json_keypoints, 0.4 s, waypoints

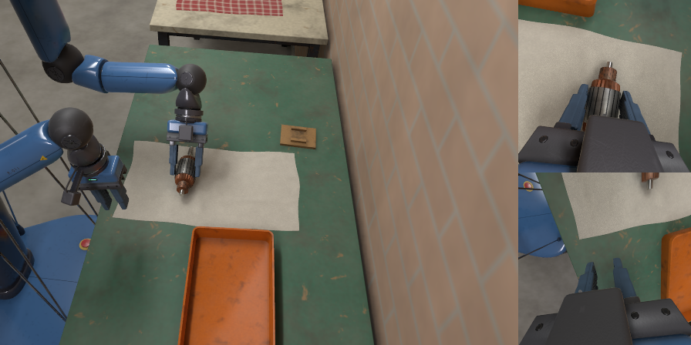R 346 -119 885, 20 7 -98, 98 4 20, 28. L 464 50 821, 4 -64 -77, -100 -5 -1, 50. Camera 641 -739 1708, 0 68 -74, 99 8 8
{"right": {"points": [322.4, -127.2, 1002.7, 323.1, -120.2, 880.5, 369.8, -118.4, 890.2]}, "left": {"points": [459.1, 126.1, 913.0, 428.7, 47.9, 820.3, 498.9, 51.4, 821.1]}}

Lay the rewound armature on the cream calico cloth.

{"right": {"points": [322.2, -127.5, 1002.5, 322.9, -120.5, 880.3, 369.6, -118.7, 890.0]}, "left": {"points": [459.1, 124.8, 902.0, 419.0, 46.4, 809.5, 506.5, 50.7, 809.4]}}
